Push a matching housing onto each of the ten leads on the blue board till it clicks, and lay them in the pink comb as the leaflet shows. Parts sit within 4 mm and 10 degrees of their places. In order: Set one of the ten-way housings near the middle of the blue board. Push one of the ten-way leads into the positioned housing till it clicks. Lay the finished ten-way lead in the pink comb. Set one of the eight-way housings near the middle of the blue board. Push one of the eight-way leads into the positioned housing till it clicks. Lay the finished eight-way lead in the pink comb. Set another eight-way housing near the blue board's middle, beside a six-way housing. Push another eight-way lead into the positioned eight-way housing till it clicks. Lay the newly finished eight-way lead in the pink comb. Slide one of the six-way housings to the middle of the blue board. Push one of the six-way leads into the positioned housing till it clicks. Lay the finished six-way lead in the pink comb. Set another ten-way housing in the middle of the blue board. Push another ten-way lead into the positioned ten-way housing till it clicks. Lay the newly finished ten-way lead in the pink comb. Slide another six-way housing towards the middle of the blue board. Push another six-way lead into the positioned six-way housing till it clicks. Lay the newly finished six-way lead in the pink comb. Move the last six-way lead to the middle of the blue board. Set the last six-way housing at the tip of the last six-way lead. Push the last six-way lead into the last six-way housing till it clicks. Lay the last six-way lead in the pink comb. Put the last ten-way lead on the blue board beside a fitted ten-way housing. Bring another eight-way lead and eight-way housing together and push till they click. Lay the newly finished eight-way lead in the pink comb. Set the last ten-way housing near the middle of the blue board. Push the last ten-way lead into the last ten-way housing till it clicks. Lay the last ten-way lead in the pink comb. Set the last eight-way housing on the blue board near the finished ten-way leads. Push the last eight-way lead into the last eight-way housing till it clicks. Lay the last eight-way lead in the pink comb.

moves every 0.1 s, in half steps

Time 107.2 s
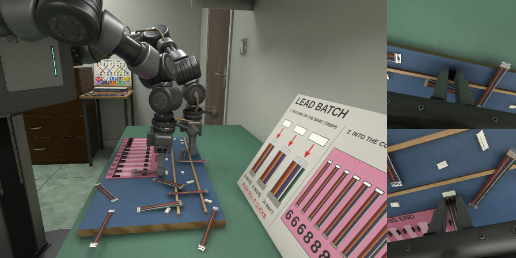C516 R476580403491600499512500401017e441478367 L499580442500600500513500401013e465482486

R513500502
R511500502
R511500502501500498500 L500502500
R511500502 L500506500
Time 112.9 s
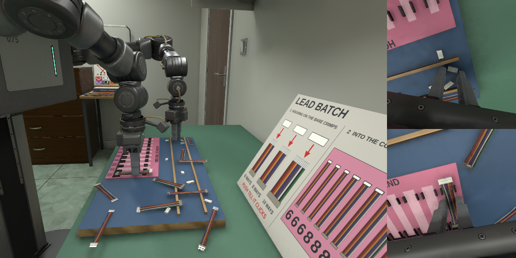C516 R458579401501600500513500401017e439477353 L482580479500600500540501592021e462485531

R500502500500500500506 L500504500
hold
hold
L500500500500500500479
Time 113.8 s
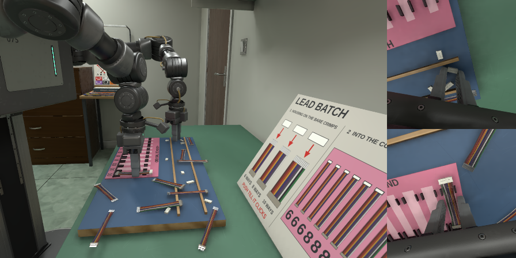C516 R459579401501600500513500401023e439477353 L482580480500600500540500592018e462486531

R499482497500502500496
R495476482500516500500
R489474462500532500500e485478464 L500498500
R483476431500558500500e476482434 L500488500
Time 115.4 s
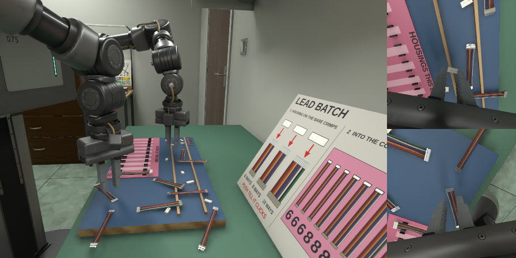C516 R451574371500600500429500430019e426475323 L481573439499600500592501461018e464475491

L496500400498612499500
L498504401498612499500
L497510405498608499500
L499518425499586497500e479526426
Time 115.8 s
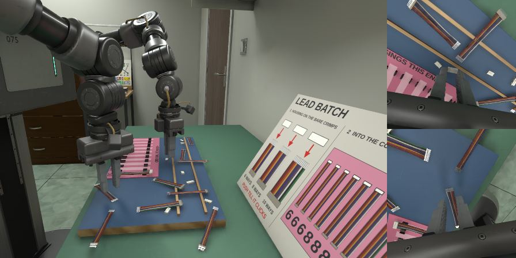C516 R451574371500600500429500430019e426475323 L481574420499600500540501408018e459474470

L499524447499560497500e488540452
L499528473498532499500e498542477
L499526490
L500518500500502500500
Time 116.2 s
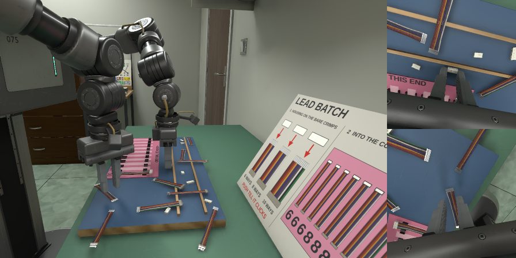C516 R451574371500600500429500430019e426475323 L480579412500600500513500401018e457481463

L501510503
hold
hold
hold
R500512500 L500500500500500500514
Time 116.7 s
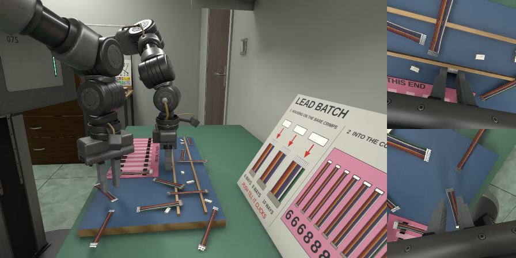C516 R451574371500600500429500430019e426475323 L480580413500600500513500401018e457482463

R500524500498498499500 L500500500500500500506
R500532500
R502528501 L500498500
R499520502 L500488500
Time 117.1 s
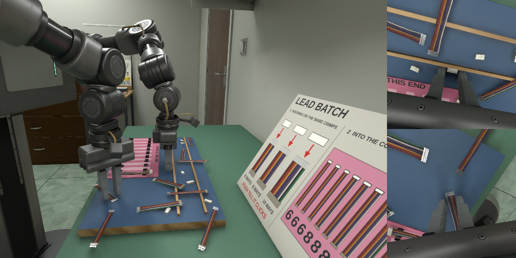C516 R451579371500600500430500429019e427479324 L481580412500600500513500401024e457482463

R499510502500500500500 L501476503
L508470517
R500502500500500500481 L516470537
L533478567
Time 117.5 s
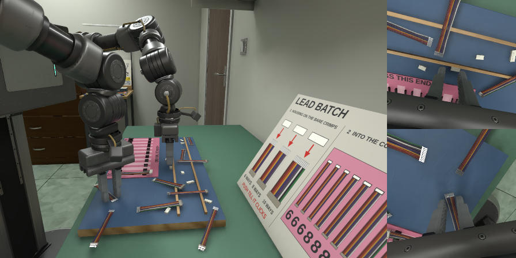C516 R451580371500600500430500429018e428480324 L482575416500600500513500401024e458478466

L546482587
L552490603
L554498604
L554506604
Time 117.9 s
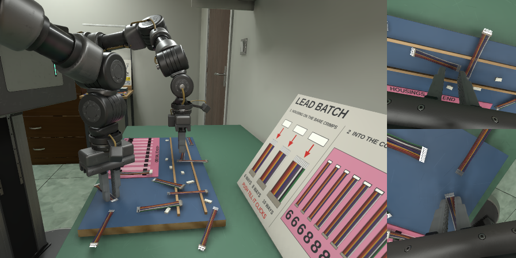C516 R451580371500600500430500429013e427480324 L491573434500600500513500401024e463475482

R500500500 L552512600
R500488500 L539520580
R502476504500498500500 L528524556e508522539
R510468518502488501500 L513524528e507528519
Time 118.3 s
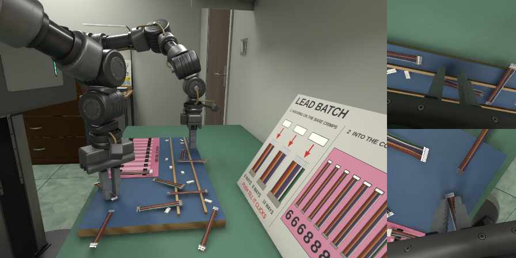C516 R451578371500600500430500429013e427478324 L500577450500600500513500401024e465477493

R521470537501476503500 L505522510e505528510
R539476568502458504500 L500516500e503522502
R554484593502442504500 L500512500e502516504
R565490609502432504500
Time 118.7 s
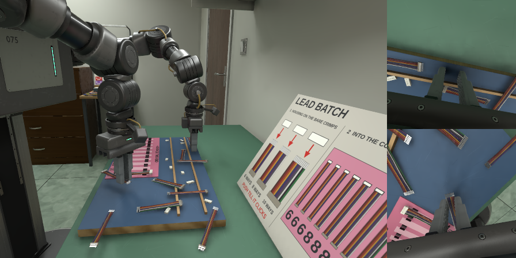C516 R458573383498600501451500413013e433475336 L500580451500600500513500401024e466482495

R565496609501432506500e543494628
R563504608501432506500e536500636
R561510604502434504500e527508635
R548520584501446503500e518518612
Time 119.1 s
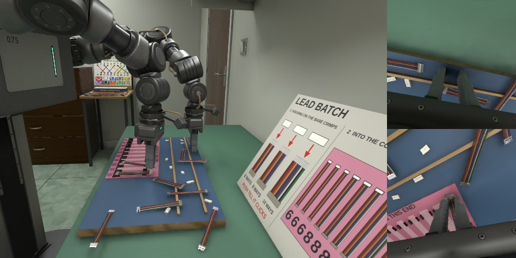C516 R470574404493600500495499400013e440475362 L500580452500600500513500401024e466482495

R534524558502462501500e510522583
R517524528
R506520509500494500500
R501514498
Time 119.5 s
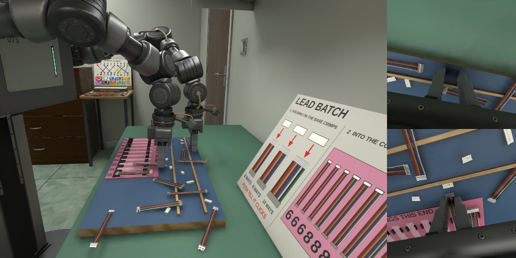C516 R475578412492600499512500401013e442479374 L500580452500600500513500401024e466482495

R498510499
R500504500
hold
hold
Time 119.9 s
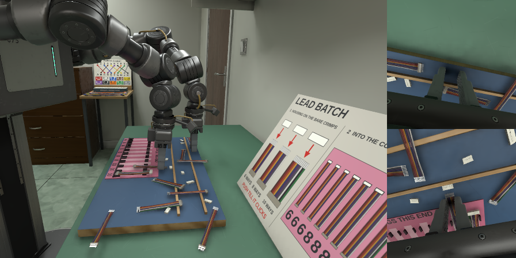C516 R475580412492600498513499401013e442479374 L500580452500600500513500401024e466482495

hold
R504500501 L491500499
R510500499 L482500498
R512500500 L485500497
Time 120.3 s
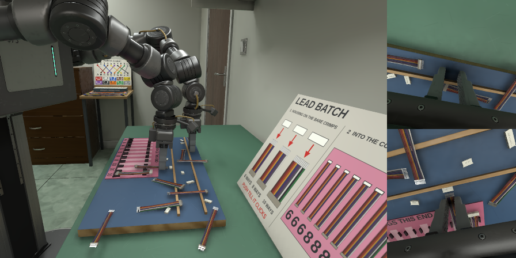C516 R476580412492600498513499401013e442480375 L498580451500600500513500401024e466482495

R512500500 L494502498
R511500502 L498504499
R511500502 L498506499
R511500502501500498500 L497510501
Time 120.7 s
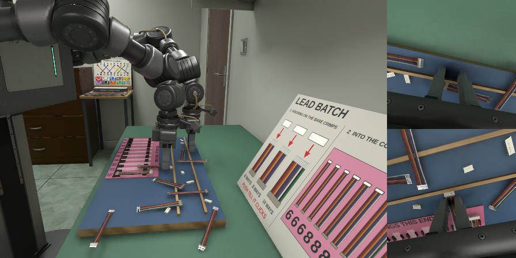C516 R478580412492600498513499401013e442480376 L498580451500600500513500401024e466482496

R512500500 L496512499
R512500500 L493516500
R516500501 L491518499
R521500501 L488522500
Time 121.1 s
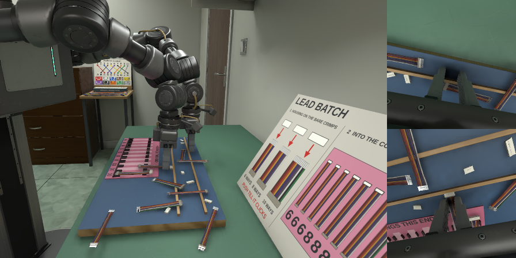C516 R479580412491600499513500401013e442481378 L498580451501600500513500401024e466482496

R525500502 L485524497
R522500503e501510506 L482528498
R527498503e502512501 L481530497
R529498502
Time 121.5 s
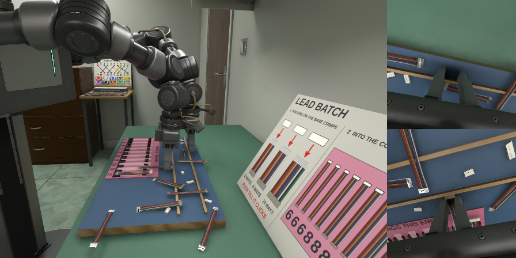C516 R480580412490599498513500401013e442483379 L498580451503600500513500401024e466482496

R531498504502500494500 L476530496
hold
L478530497
R519498500 L485524497
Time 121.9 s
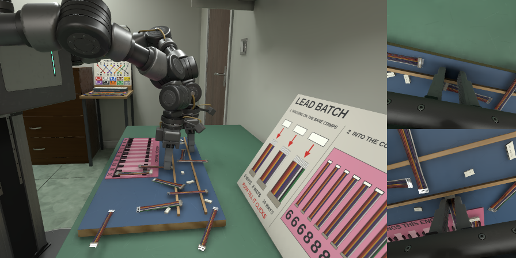C516 R480580412488599498513500401013e442484381 L498580451504600500513500401024e466482496

R507498500502500489514 L494518498
R506498499503500492506 L498514499
L500506500
R506498502 L503490502
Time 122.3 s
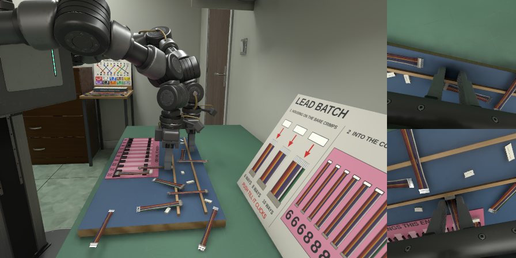C516 R480579412492600499513500401019e442483377 L498580451500600500513500401024e466482496

R500500500499500497500 L502474504500498500489
R485500497499500494500 L493464514500492500500
R468498494501500491500 L476468530500486500500
R458498494502500489500 L455478554500474500500
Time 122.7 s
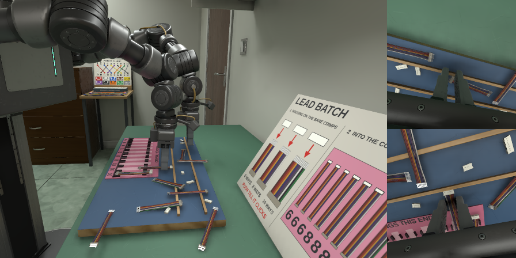C516 R477579412496600499513500401019e442482373 L496575455500600500519500402013e465478500

R460500495502500489500 L443488573500464500500
R474502500 L448496569499466502500
L462502551499476502500
R500502500500500500500 L479504525
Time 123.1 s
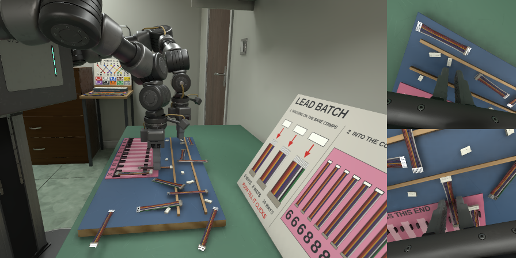C516 R472579412500600500513500401019e442480367 L487574467500600500539499408013e464477516

L492504509502496501500
hold
hold
L500500500
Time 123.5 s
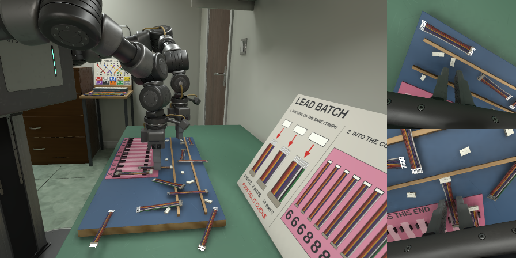C516 R472580411500600500513500401019e442480367 L486574467500600500539500408013e464477518

hold
hold
hold
hold
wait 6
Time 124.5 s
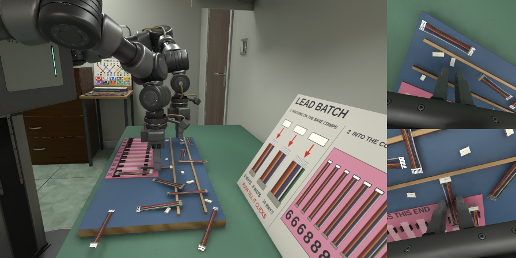C516 R472580411500600500513500401019e442480367 L486574467500600500539500408013e464477517

hold
hold
hold
hold
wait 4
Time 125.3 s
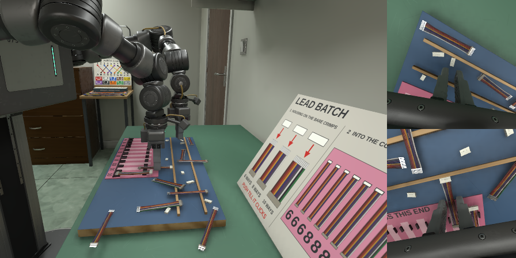C516 R472580411500600500513500401019e442480367 L486574467500600500539500408013e464477517

hold
hold
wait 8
R500502500500500500481 L500502500
L505512503
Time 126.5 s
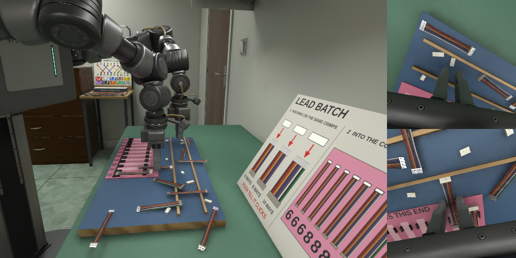C516 R472580411500600500513500401019e442480367 L486574467500600500539500408013e464477517

L508524505
L507530504
L503526502
L500518500
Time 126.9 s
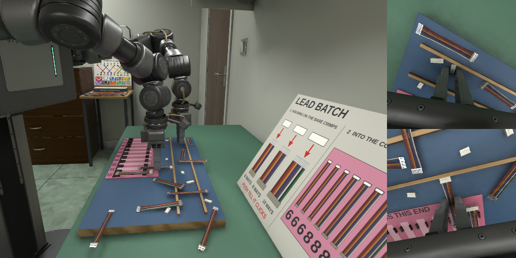C516 R472580411500600500513500401013e442480367 L487579468500600500539500408013e465481517

R497500501 L501510498
R493492500
R487482501 L500502500500500500487
R478472512
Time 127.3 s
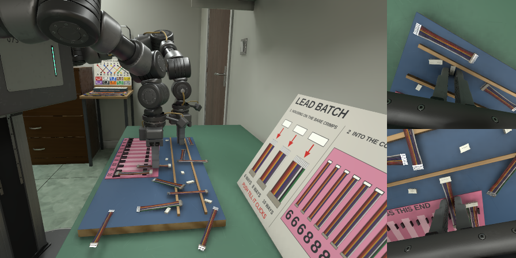C516 R471577412500600500513500401013e442479366 L487580468500600500539500408013e465482517

R465472528501500498500
R445480552
R429490568
R434502564500500500500
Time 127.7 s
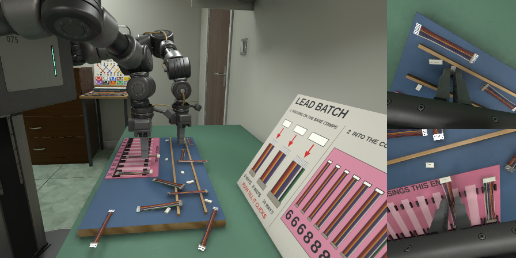C516 R461574420501600500513500401013e441476369 L487580468500600500539500408007e465482517

R452512545 L500498500e499492497
R476518522500500500500 L500488500
R490516508 L501476498
R499510502 L500464500
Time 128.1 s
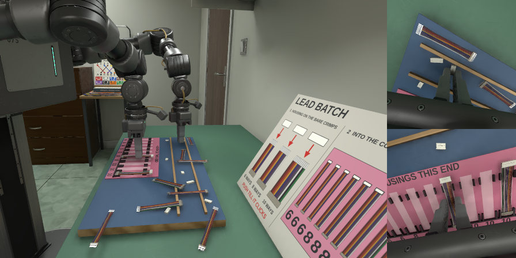C516 R455577426501600500513500401013e442479373 L487577468500600500539500408007e464480517

L498462499
L498472499
hold
hold
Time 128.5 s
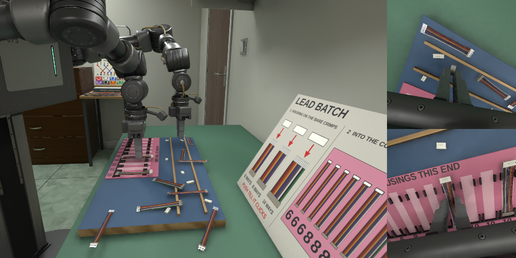C516 R455577426501600500513500401013e442479374 L487573468500600500539500408007e464476518

hold
R500506500
R500510500
R498512499
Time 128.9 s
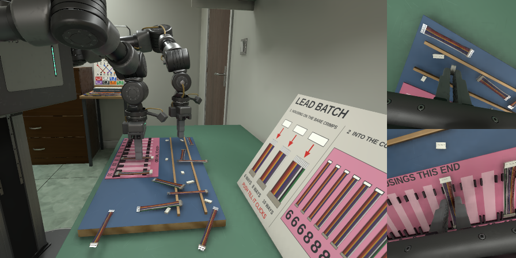C516 R455578426501600500513500401013e442480374 L487573468500600500539500408007e464476518

R501508498501500498514
R498504499500500500506
hold
R500500500
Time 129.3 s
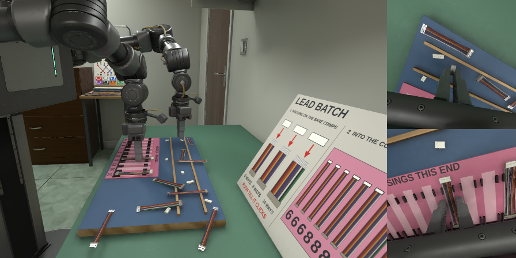C516 R455579426501600500513500401019e442481374 L487573468500600500539500408007e464476518

R500498500
R500492500
R501482496 L498500499500502500500
R504474476 L497500491500518500500
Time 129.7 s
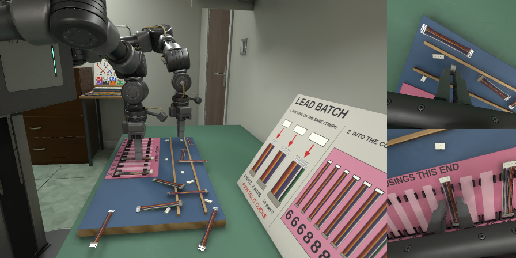C516 R455577426501600500513500401019e442480373 L487573468500600500538500408007e464476518

R506472447e493468452 L491498480500538500500
R512478405 L485498461500568500500
R517484375499500502500 L478498445500594500500
R515490386 L475500439500608500500e501478443
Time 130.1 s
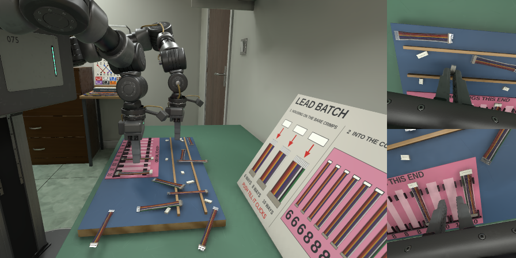C516 R457573410501600500513500401019e440474359 L485573462500600500498500400007e464475512

R510496418 L474500440500610500500e498474437
R504498457 L473500442500612500500
L475500443498612499500
L476504441500612500500
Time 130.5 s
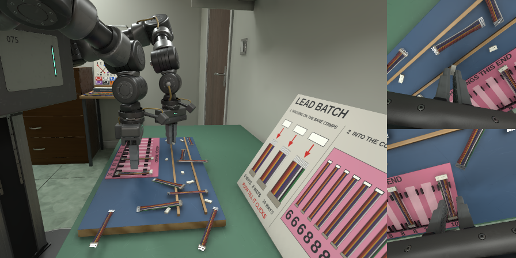C516 R458573399500600500513500401019e437473349 L479573448500600500423500436007e464470499

L478510443499606502500
L481518452500586500500
L487524468500560500500e502524471
L492528483500534500500
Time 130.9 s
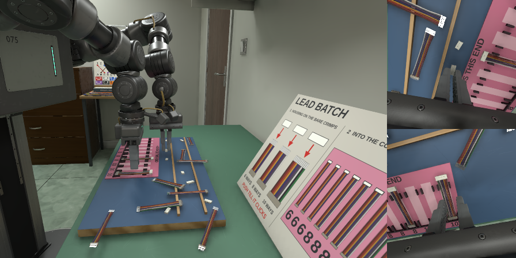C516 R458573399500600500513500401019e438473350 L476577440500600500401500485007e463471489

L498526496
L499518502
L499510502500500500514
L500504500500500500506
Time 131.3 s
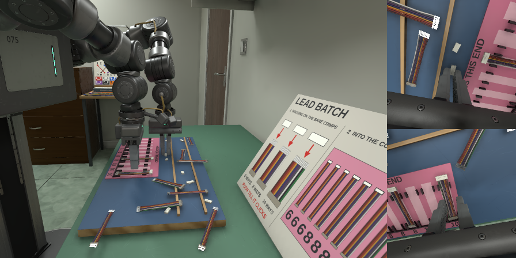C516 R459573399500600500513500401019e438473350 L475580440500600500401500488007e464475489

hold
hold
hold
L500500500
L500498500
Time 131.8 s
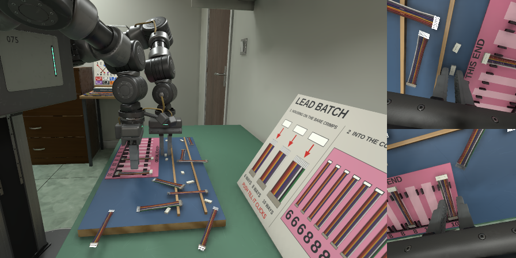C516 R459573399500600500513500401019e438473350 L475580440500600500401500488013e464475489

L500488500
L498476503500496500500
R500500500 L487470516500480500500
R501500503500502500500 L471470534500458500500
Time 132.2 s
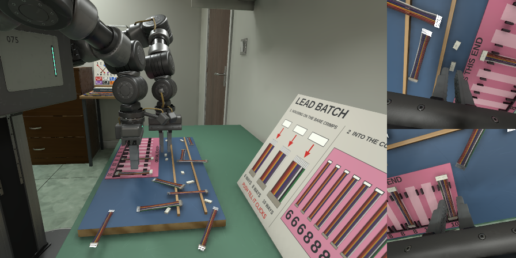C516 R459573399500600500513500401019e438473350 L475577440500600500401500486013e464472491

R511500512500516500500 L449476560500428500500
R524500525500536500500 L431482584500400500500
R543500544500564500500 L421492596500384500500e499502597
R557500559500586500500 L418498597500380500500e495502592
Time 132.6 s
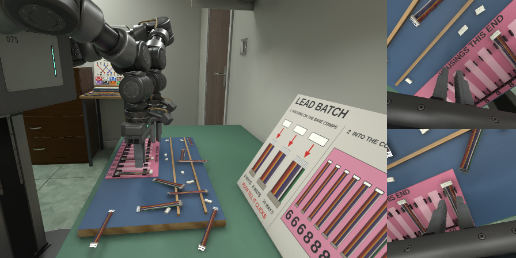C516 R462573402500600500497500400019e439476354 L465573453500600500422500437013e464471507

R566500567500600500500 L416506596500378500500e492506586
R568498568500604500500 L420512593499382502500e489514579
R567500570500606500500 L434522576501406503500
R567500570501604498500e504522603 L455526554501434503500
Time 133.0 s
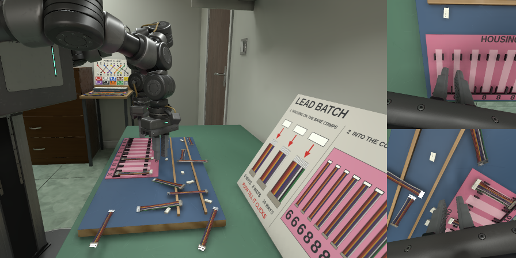C516 R476573417499600500428500430019e442482371 L448575473500600499497499400013e462473523

R566504567501602498500e497524615 L477524528502466501500
R568502564499598497500e491532623 L491518511
R550504552500578500500e485534612 L497512501500498500500
R536506536500556500500e480524592 L499508497
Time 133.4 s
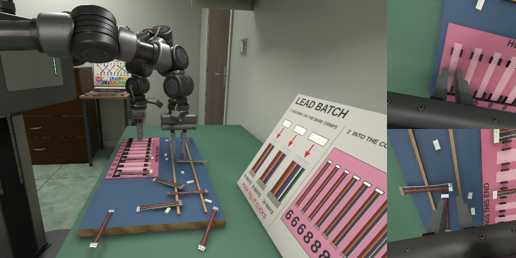C516 R487573428500600500402500482019e441488394 L445579476500600500512500401013e462477525

R520504518499530497500
hold
R501500498 L500500500
hold
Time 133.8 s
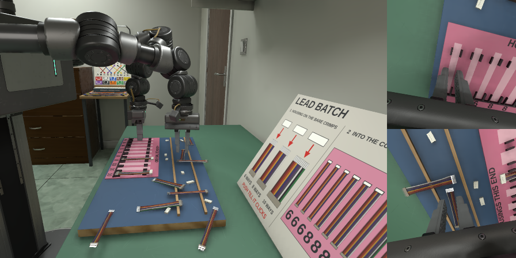C516 R491574431500600500400500501019e439489400 L445579476500600500513500401013e462477525

hold
R501512503500500500500
R502524501
R500532500
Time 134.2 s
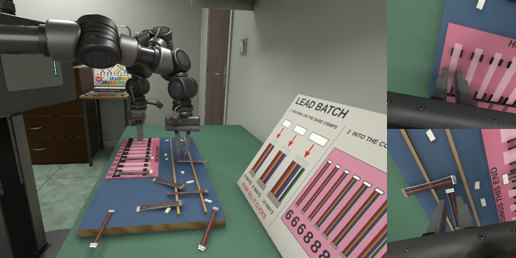C516 R491576432500600500400500501019e439491401 L445579476500600500513500401013e462477525

R501528498
R497522501e500510500
R500510500e500500500
R500504500e499494497
